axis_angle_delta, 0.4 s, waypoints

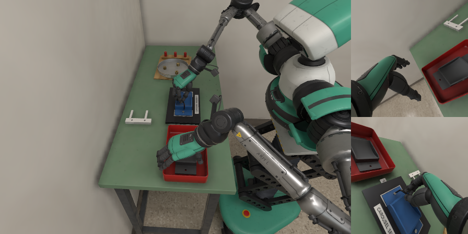R 481 -95 91, 8 3 -100, 84 53 9, 0, tips 16 38 124, 23 53 126, 6 53 124, -10 43 56, -22 42 51. L 463 278 169, 0 0 -100, -100 1 0, 96, tips 15 10 124, 21 -102 125, 4 -104 125, -12 -104 121, -28 -102 104. Base. Camera 448 622 695, 6 -70 -71, -100 -7 -2

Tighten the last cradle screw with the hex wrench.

right position: 1.0 0.9 0.2; rotation: 0.03 -0.02 1.00 28.0; thumb: 0.1 1.6 -0.6; index: -0.2 -0.8 -0.3; middle: 0.0 -0.7 -0.3; ring: 0.0 0.0 -0.1; little: 0.0 0.0 0.1
left position: 0.0 0.0 0.0; thumb: 0.0 0.1 0.0; index: 0.0 -0.1 0.0; middle: 0.0 0.1 0.0; ring: 0.0 0.0 0.0; little: 0.0 -0.2 0.0
base: 0.0 0.0 0.0
